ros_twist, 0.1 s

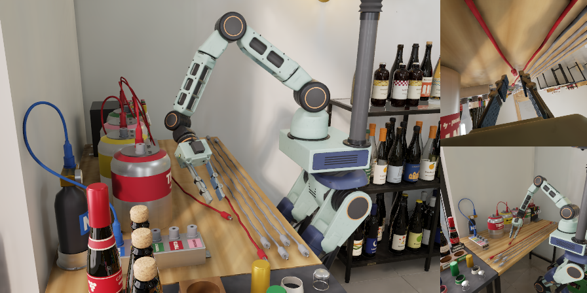R 423 205 52, -26 74 -62, -94 -34 -1, 31. Base. Camera 671 1325 551, -22 -93 -29, -97 23 0

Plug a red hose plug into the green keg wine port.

twist: {linear: {x: -0.029, y: 0.095, z: -0.020}, angular: {x: 0.00, y: 0.00, z: 0.04}}
gripper: {position: 0.031}
cmd_vel: {linear: {x: 0.000, y: 0.000}, angular: {z: 0.00}}
